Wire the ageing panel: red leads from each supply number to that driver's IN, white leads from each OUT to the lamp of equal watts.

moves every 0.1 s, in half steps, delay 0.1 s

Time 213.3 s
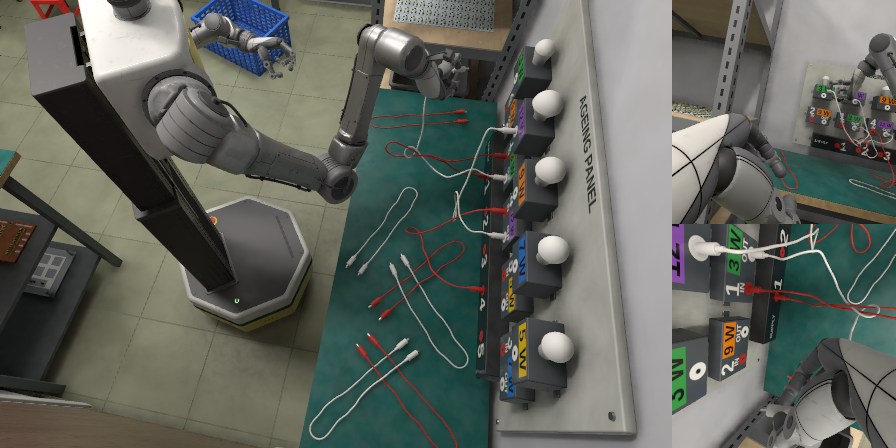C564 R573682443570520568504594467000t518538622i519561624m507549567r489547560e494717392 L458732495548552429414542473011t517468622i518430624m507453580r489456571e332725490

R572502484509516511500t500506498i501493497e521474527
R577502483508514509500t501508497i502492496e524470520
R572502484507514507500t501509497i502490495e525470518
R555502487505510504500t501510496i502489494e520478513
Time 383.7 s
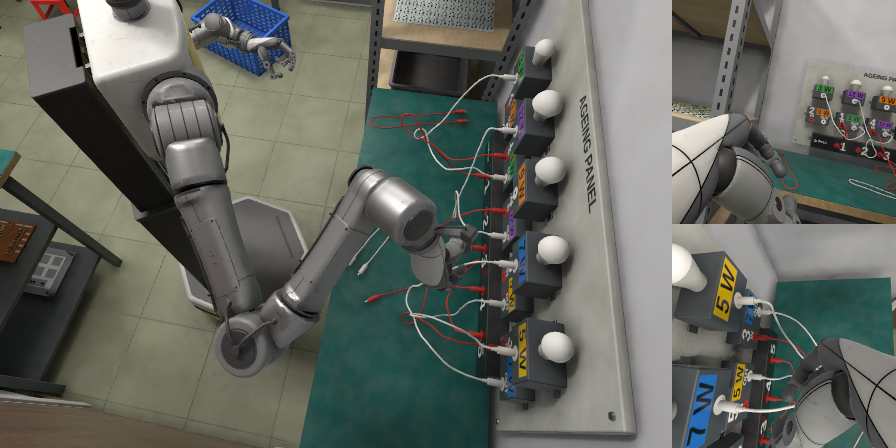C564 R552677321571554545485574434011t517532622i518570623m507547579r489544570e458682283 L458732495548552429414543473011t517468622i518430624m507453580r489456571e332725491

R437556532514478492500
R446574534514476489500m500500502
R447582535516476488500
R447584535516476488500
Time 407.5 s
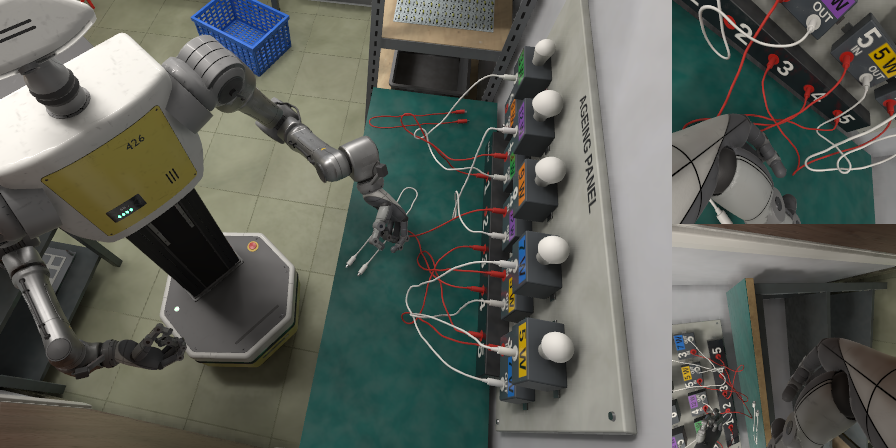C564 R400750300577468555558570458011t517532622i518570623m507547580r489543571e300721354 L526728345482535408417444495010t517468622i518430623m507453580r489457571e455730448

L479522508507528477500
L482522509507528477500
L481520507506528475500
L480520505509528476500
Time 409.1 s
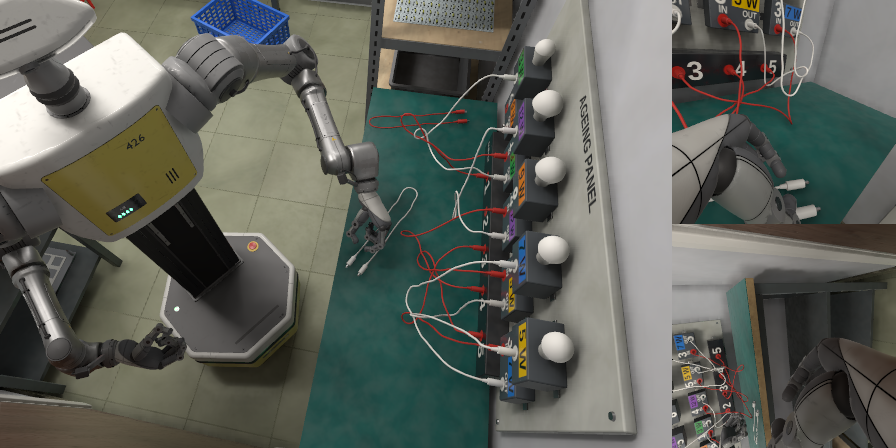C564 R400750300577468555558570458011t517532622i518570623m507547580r489543571e300721354 L513754360459574446420500560010t517468622i518430623m507453580r489457571e468701477

L500504504
hold
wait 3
L499498498
L500498496
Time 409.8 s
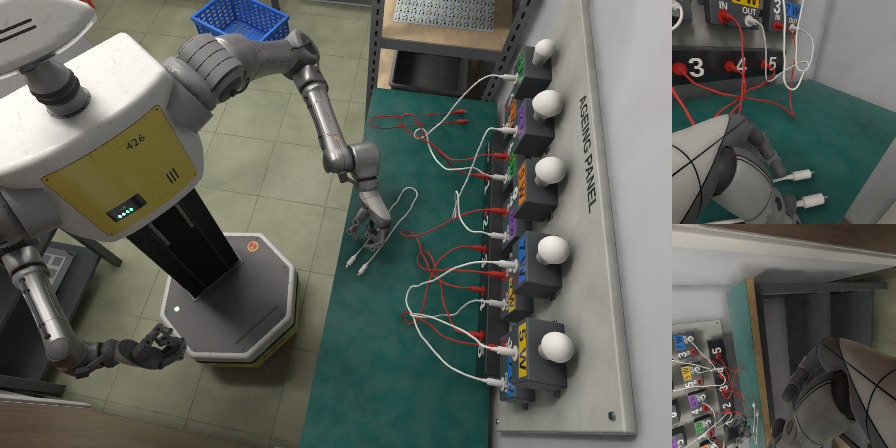C564 R400750300577468555558570458011t517532622i518570623m507547580r489543571e300721354 L513756362459574447421500561010t517468622i518430623m507453580r489457571e469700478

hold
hold
hold
L490506492
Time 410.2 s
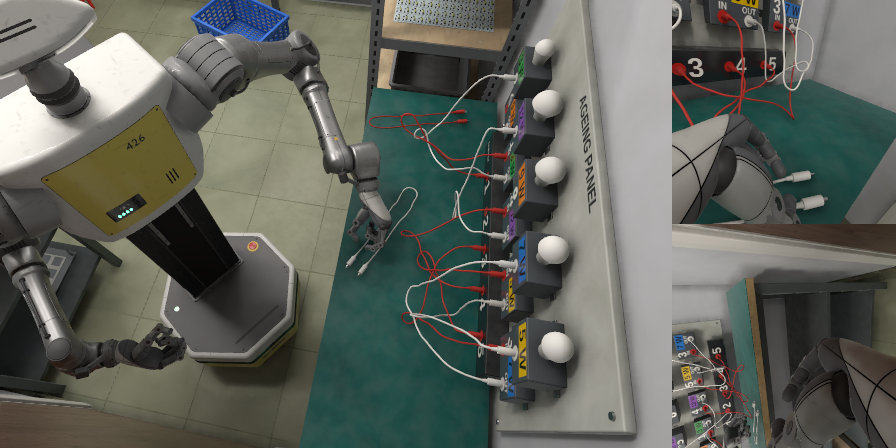C564 R400750300577468555558570458011t517532622i518570623m507547580r489543571e300721354 L513756361459574447421500561010t517468622i518430623m507453580r489457571e469700477

L480514482
L470522471
L466528467
L475530475
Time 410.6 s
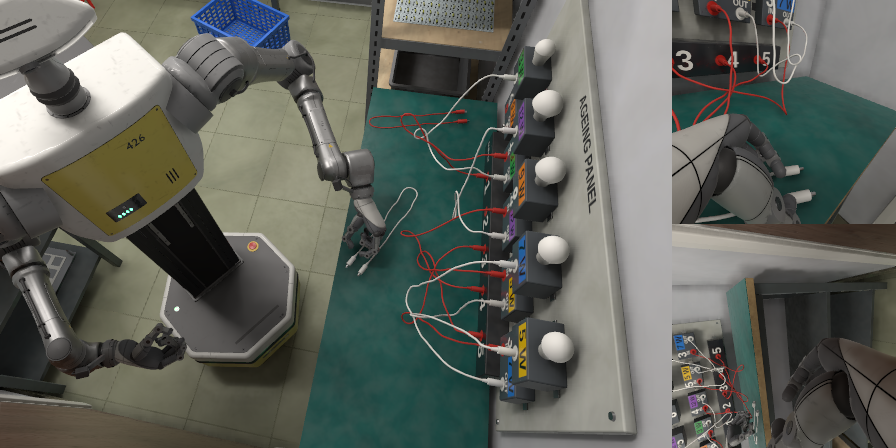C564 R400750300577468555558570458011t517532622i518570623m507547580r489543571e300721354 L508760357459574447421500561010t517468622i518430623m507453580r489457571e466706474

L487530487
L495524496
L497518499
L500508500
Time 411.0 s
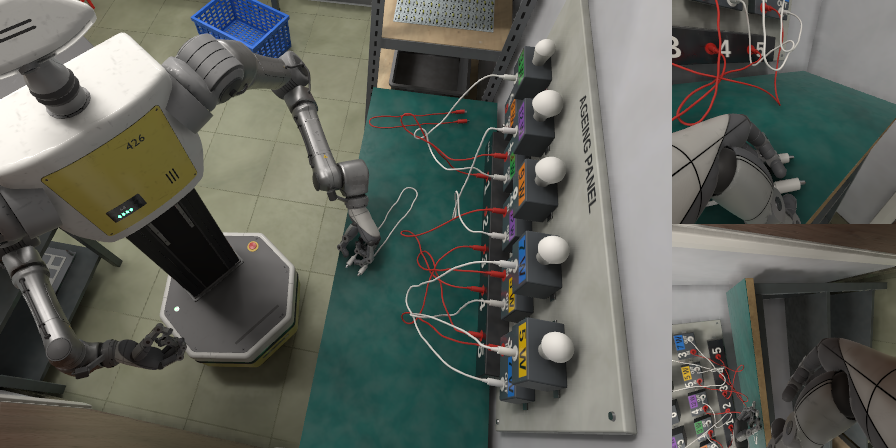C564 R400750300577468555558570458011t517532622i518570623m507547580r489543571e300721354 L506766354459574447421500561010t517468622i518430623m507453580r489457571e462711471

L500502500
Lt500498500i500503500
Lt500496500i500504500
Li500504500
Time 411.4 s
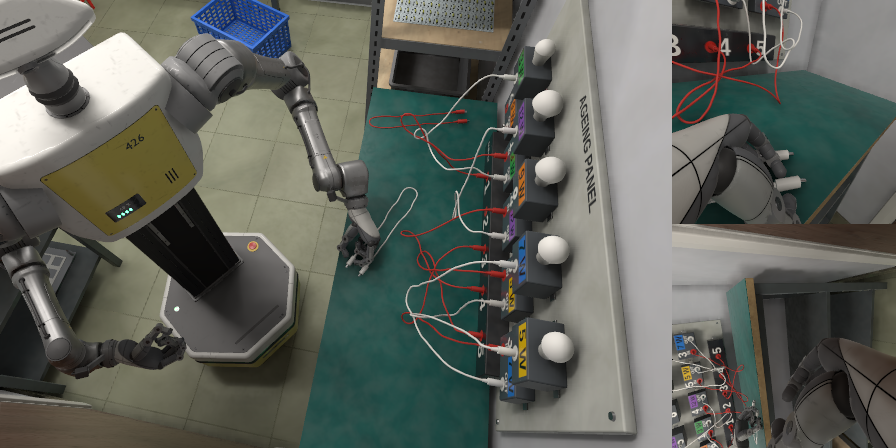C564 R400750300577468555558570458011t517532622i518570623m507547580r489543571e300721354 L506766354459574447421500561008t517467622i518432623m507453580r489457571e462712470

Li501504500
Lt501496500i501505500
hold
Lt500496500i500505500
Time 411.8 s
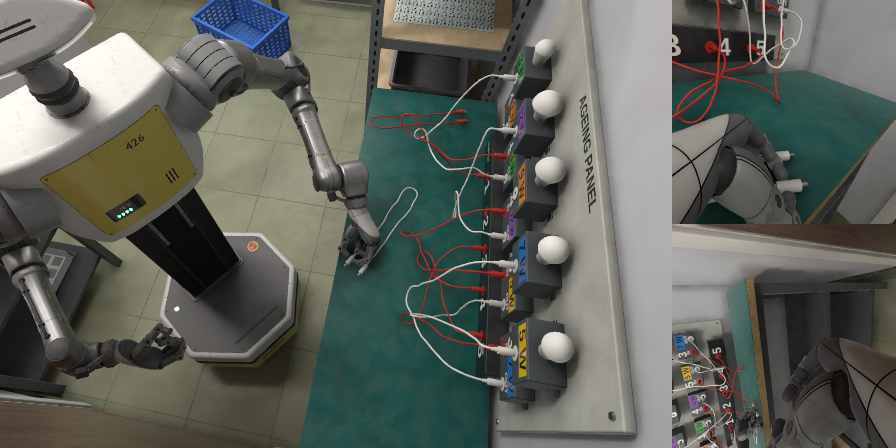C564 R400750300577468555558570458011t517532622i518570623m507547580r489543571e300721354 L506766354459574447421500561002t517464622i519437624m507453580r489457571e462712470

Lt500501500i499500500
Lt500496499i500505498m500500499r500500499
Lt501491497i502510495m500500497r500500497
Lt501487496i502513494m500500496
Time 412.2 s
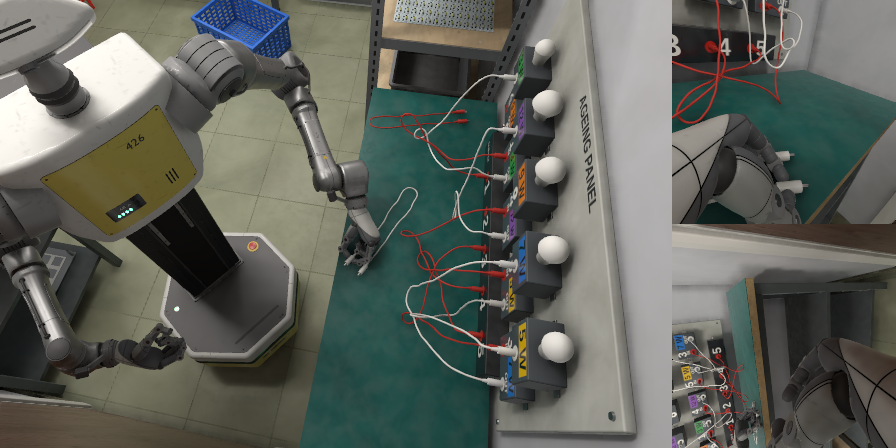C564 R400750300577468555558570458011t517532622i518570623m507547580r489543571e300721354 L506766354459574447421500561002t517463622i519438624m507453579r489457571e462712470

Lt501488496r500500497
Lt501488496m500500497r500500497
Lt501488496m500500497r500500497
Lt501488496m500500497r500500497
Lt501488496m500500497r500499497
Lt501488496m500500497r500499497
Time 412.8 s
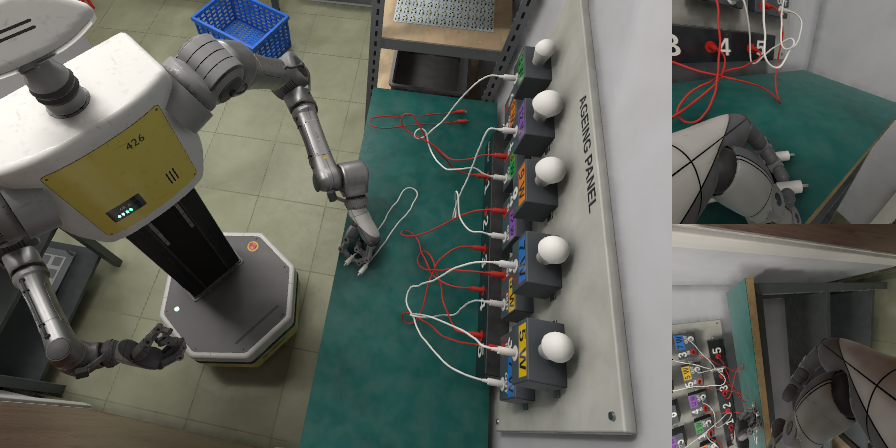C564 R400750300577468555558570458011t517532622i518570623m507547580r489543571e300721354 L506766354459574447421500561000t518462621i519439623m507453573r489456565e462712470

L500498500t501488496m500500497r500499497
L500492500t501488496m500500497
L499476503500498500500t501490497i502509495m500499497r500499498
L501456509499496503500t500494498i501506497
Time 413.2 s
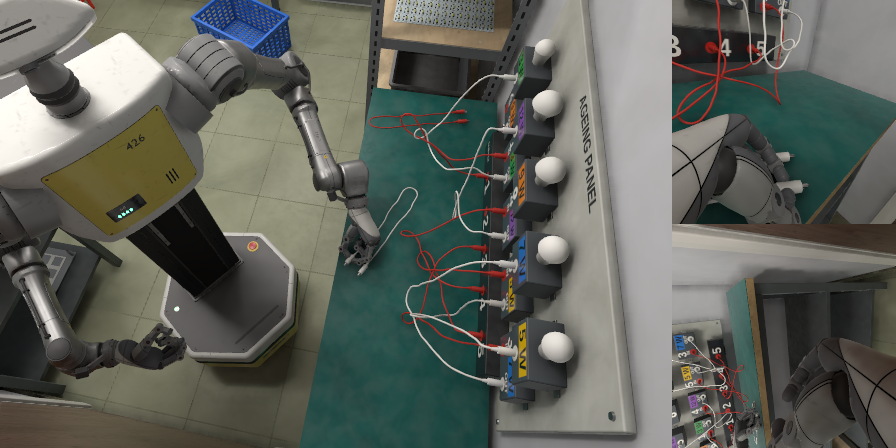C564 R400750300577468555558570458011t517532622i518570623m507547580r489543571e300721354 L506764354459574447421500561000t518462622i519439623m507453569r489455561e462711471

L502440518497494507500t500496499i501504498r500498499
L506424529495490510500
L510420531495486515500t500495499i501505498
L516428526494482520500t500494498i501506497
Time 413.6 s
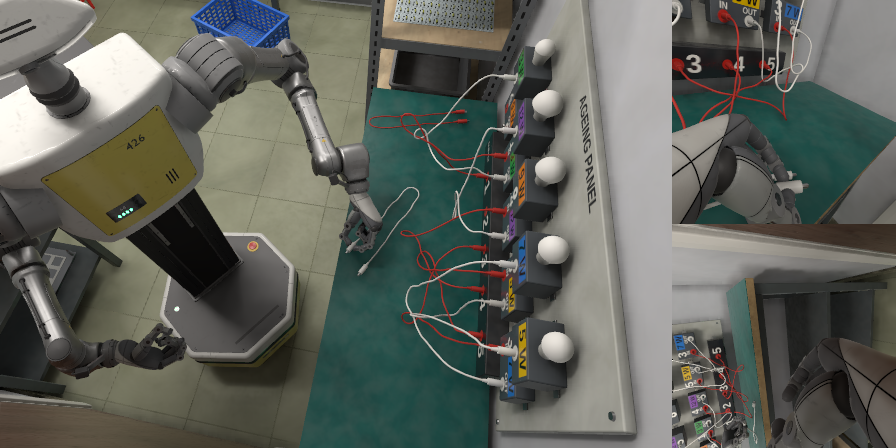C564 R400750300577468555558570458011t517532622i518570623m507547580r489543571e300721354 L507751359458571443417497556001t518462622i519439623m507452568r489453560e461706476

L521442515491478524500t500492497i501508496
L527454509491476524500t501491497i502509496
L528458504491476524500t500493498i501507497m500499500
L529460501490474525500t501491497i502508496
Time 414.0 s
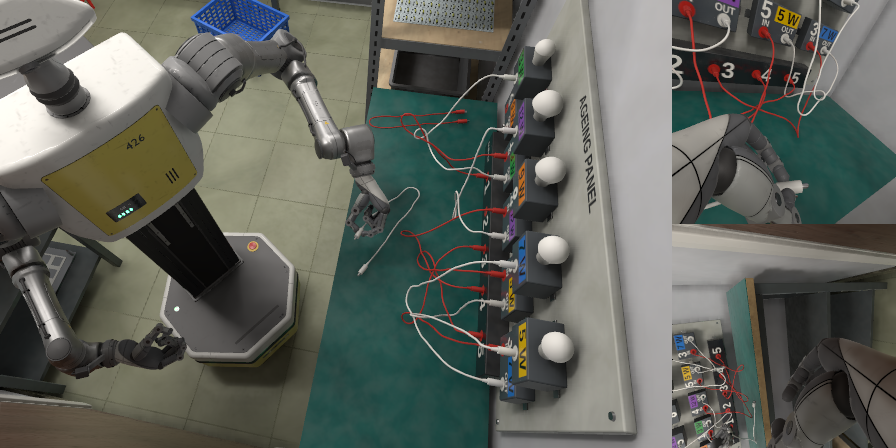C564 R400750300577468555558570458011t517532622i518570623m507547580r489543571e300721354 L513737362458558430410482540001t518462622i520439623m507452568r489453560e460702480

L529462501491474527500t501490497i502510495
L528462504492474526500t501489496i502511494
L528460504491474524500t501489496
L527460502490476525500t501488496i501512494
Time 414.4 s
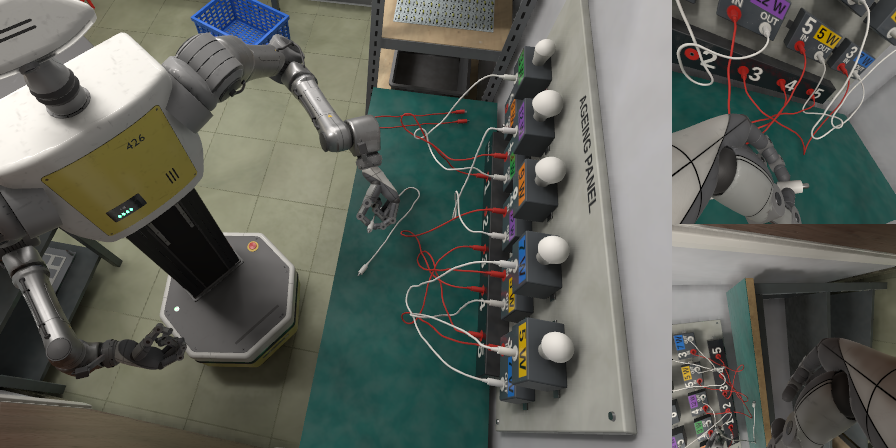C564 R400750300577468555558570458011t517532622i518570623m507547580r489543571e300721354 L519729362462546420409468525000t518462622i520439623m507451568r489453560e459704478

L526462500491476527500t501488496
L527462502492474526500
L527460502491474524500
L526460500491474524500
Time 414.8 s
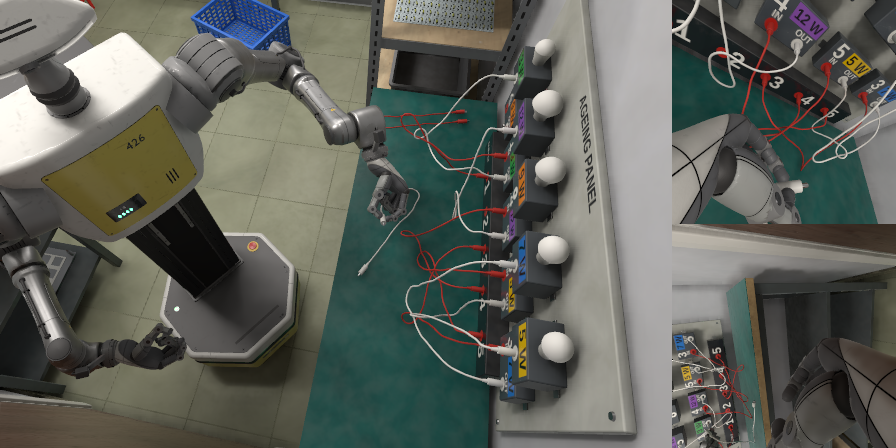C564 R400750300577468555558570458011t517532622i518570623m507547580r489543571e300721354 L526719363472532410414450509000t518462622i519439623m507451568r489453560e459708475

L524460501491476524500
L524460501490476525500
L526460500491474527500
L526460500492474526500
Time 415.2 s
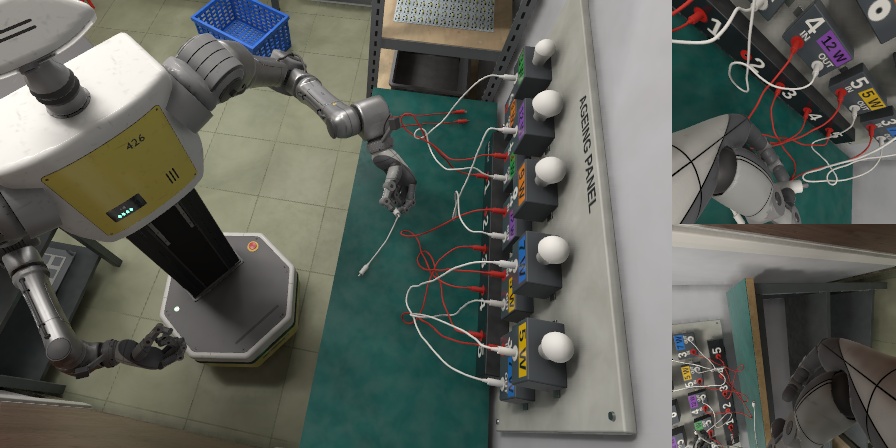C564 R400750300577468555558570458011t517532622i518570623m507547580r489543571e300721354 L532711363483522404423436499000t518462622i519439623m507451568r489453560e460710472

L526460500491474524500
L526458500491474524500
L523458500490476525500
L523458500491476527500
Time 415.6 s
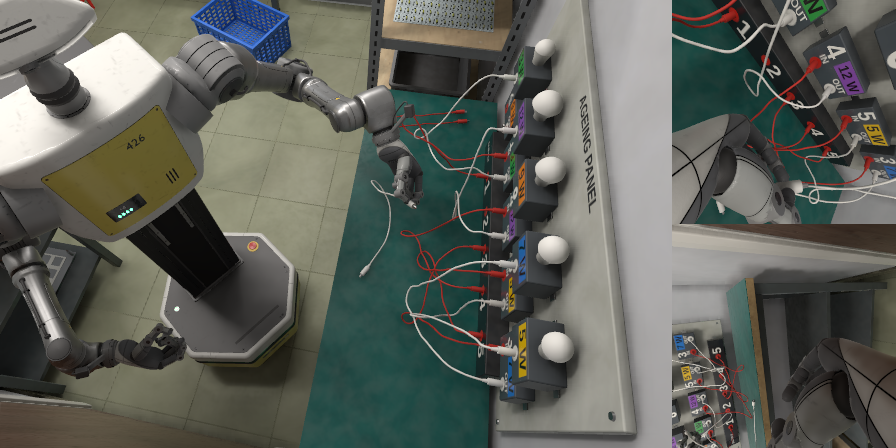C564 R400750300577468555558570458011t517532622i518570623m507547580r489543571e300721354 L539702363498514401438422490000t518462622i519439623m507451568r489453560e465713468

L524460501492474526500
L525458499492474526500
L525458499490476525500t501488495
L528458499490476525500t501488495
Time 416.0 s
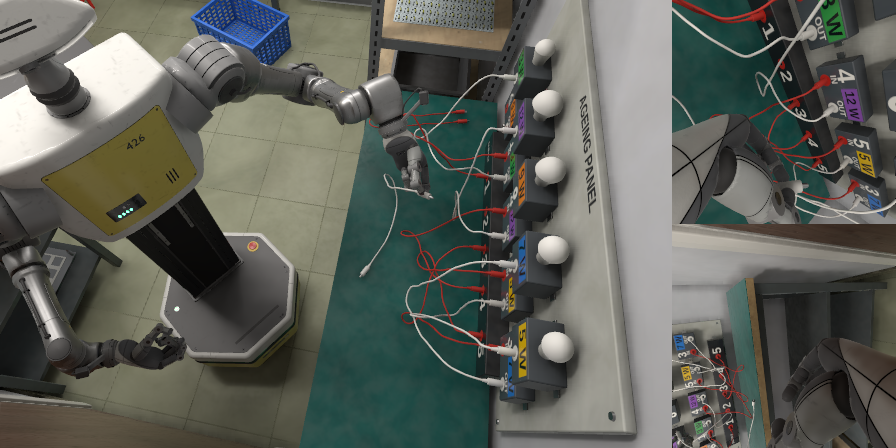C564 R400750300577468555558570458011t517532622i518570623m507547580r489543571e300721354 L545693363515509402458410486000t518462622i519439623m507451568r489453560e473713464

L528458499492476526500t501488495
L525458499492476526500t501488496
L531462497493476523500e548510444
L541470494494476520500e545550383
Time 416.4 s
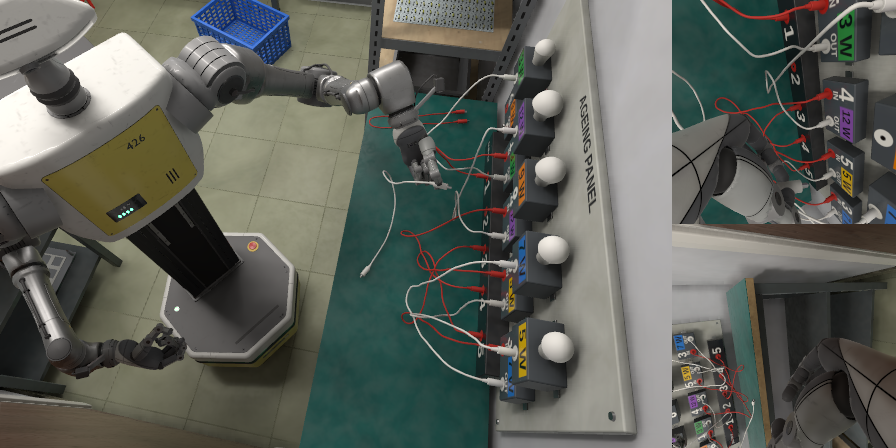C564 R400750300577468555558570458011t517532622i518570623m507547580r489543571e300721354 L554684364534507406481403486000t518462622i519439623m507451568r489453560e486712455

L554484488493480519500t501489496i502511495e545554359
L570496480493484516500t501488496i502512494e546526387
L577502480497486514500t501488496e545500421
L577502483497488511500t501488496e542490439
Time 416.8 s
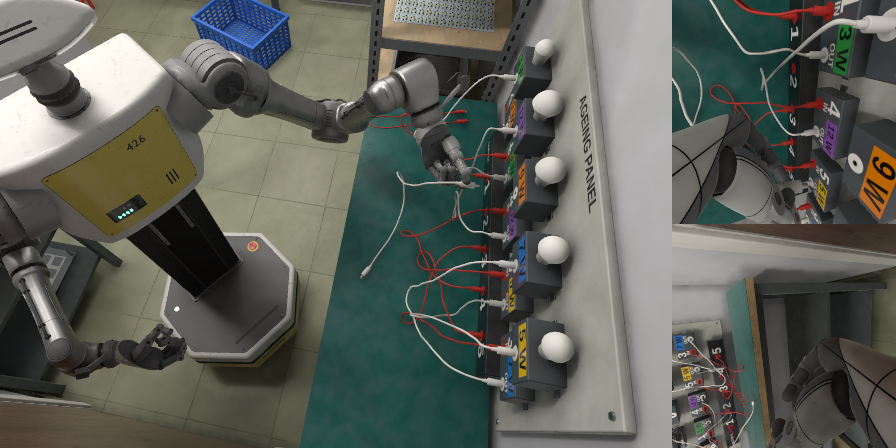C564 R401750300577468555558570458011t517532622i518570623m507547580r489543571e300721354 L566682361544507410494401489000t518462622i519439623m507451568r489453560e493719435

L563502487496490509500t501488496e533488454
L541502491499492506500t501488496e522492470
L523500495499494503500t501488496
Lt501489496i502511495
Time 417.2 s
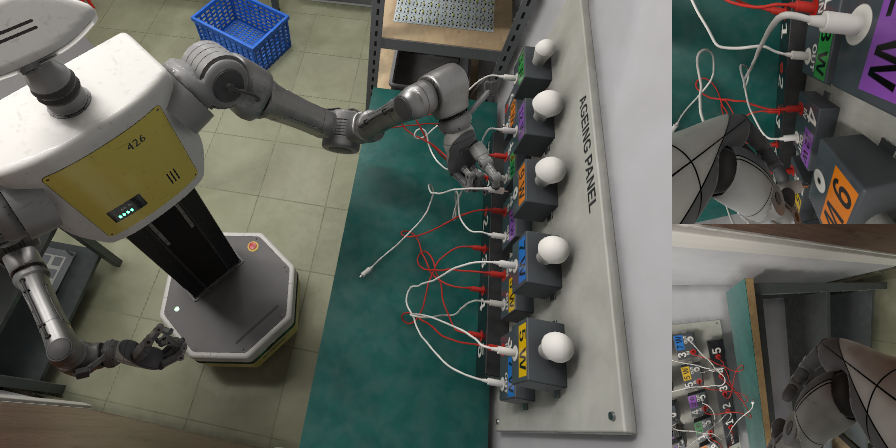C564 R401750300577468555558570458011t517532622i518570623m507547580r489543571e300721354 L580683358549509413502400491000t518462622i519439623m507451568r489453560e501716424

Lt500493498i501507497
Lt500495498i501506497
Lt500494498i501506497
Lt500494498
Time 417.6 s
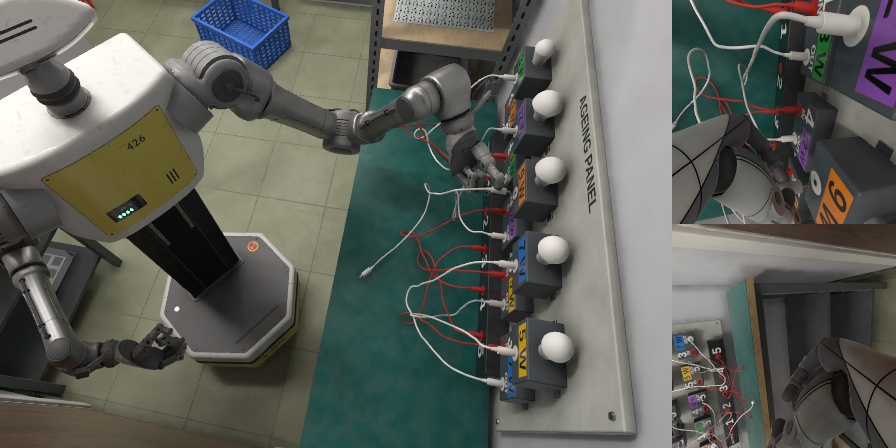C564 R400750300577468555558570458011t517532622i518570623m507547580r489543571e300721354 L580683359549509413502400491001t518462622i519439624m507451568r489453560e501716424

hold
L496496500
hold
hold
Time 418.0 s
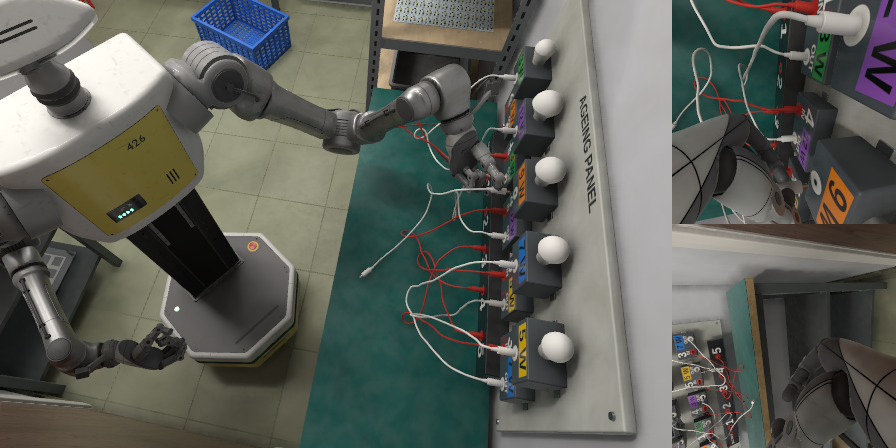C564 R401750300577468555558570458011t517532622i518570623m507547580r489543571e300721354 L580683359549509413502400491001t518462622i519439624m507451568r489453560e501716424

hold
hold
hold
L498498501501498502500e503502482
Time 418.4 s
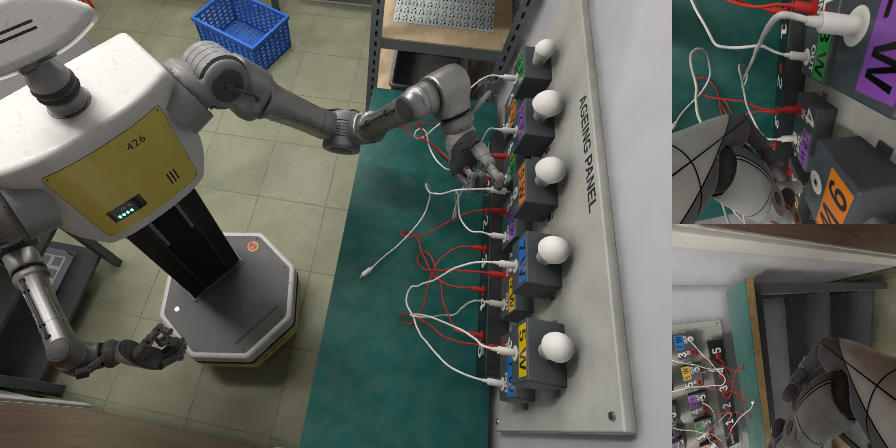C564 R401750300577468555558570458011t517532622i518570623m507547580r489543571e300721354 L580683359549509413502400491001t518462622i519439624m507451568r489453560e501716424

L500498500500496504500e504504465
L503498498501496506500e507504458
L503496498501496506500e510500459
L503498498500496504500
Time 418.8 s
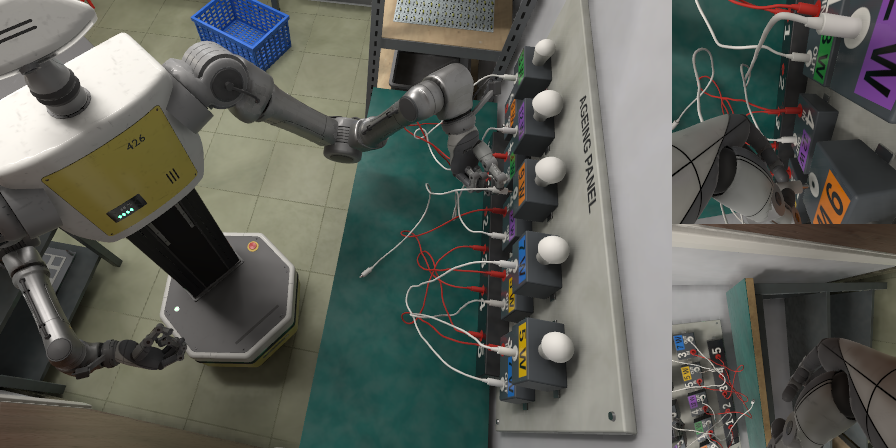C564 R401750300577468555558570458011t517532622i518570623m507547580r489543571e300721354 L581683358551511415505401490001t518462622i519439624m507451568r489453560e502717418

L506496499
L506498499
L504498500
hold
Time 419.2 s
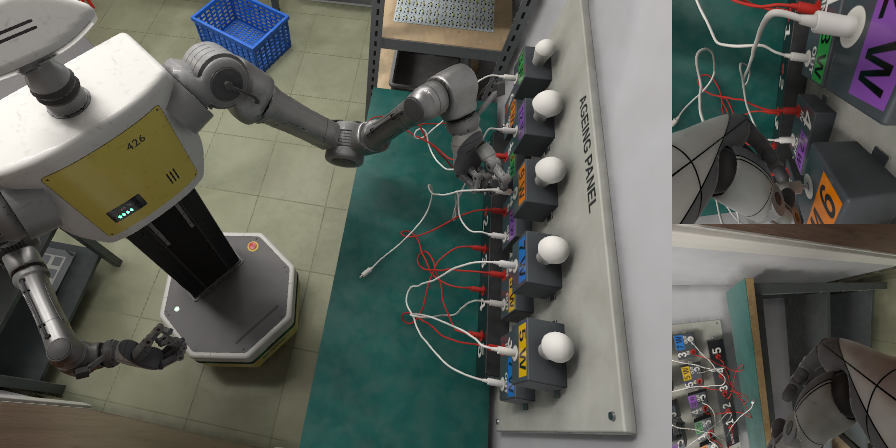C564 R401750300577468555558570458011t517532622i518570623m507547580r489543571e300721354 L582683358552512415507401490001t518462622i519439624m507451568r489453560e503716415

L500496500
Lt501493498i502508497
Lt500493498i501507497
Lt501490497i502510495m500501501
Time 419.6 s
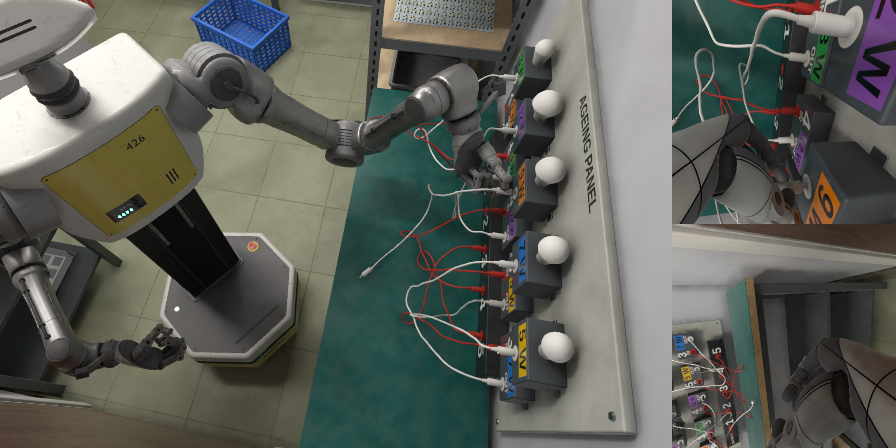C564 R400750300577468555558570458011t517532622i518570623m507547580r489543571e300721354 L583683358552512415507401490001t518462622i519439624m507451568r489453560e503716415

Lt502482493i503518490m500501502r500501502
Lt503472486i506527482
Lt504466481i507531476m499500500r500500501
L502498499t505464479i507532474m500500499r500500499
